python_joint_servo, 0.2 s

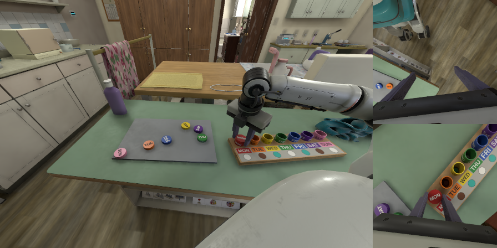R joints 89 87 -83 130 -97 102 125, 326 -421 985, 3 -23 -97, -99 -10 -1, 44. L joints 130 55 -96 104 120 -110 54, 380 270 1183, 0 0 -100, 0 100 0, 128. Torso joints 384. Head -32 40. Camera 142 -44 1363, 65 -40 -64, -52 -85 0
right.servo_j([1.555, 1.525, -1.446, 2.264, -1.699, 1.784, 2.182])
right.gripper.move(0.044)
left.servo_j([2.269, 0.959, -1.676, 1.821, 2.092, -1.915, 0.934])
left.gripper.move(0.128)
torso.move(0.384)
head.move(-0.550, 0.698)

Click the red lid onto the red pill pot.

right.servo_j([1.555, 1.525, -1.446, 2.265, -1.698, 1.784, 2.183])
right.gripper.move(0.034)
left.servo_j([2.269, 0.959, -1.677, 1.823, 2.091, -1.913, 0.934])
head.move(-0.547, 0.701)
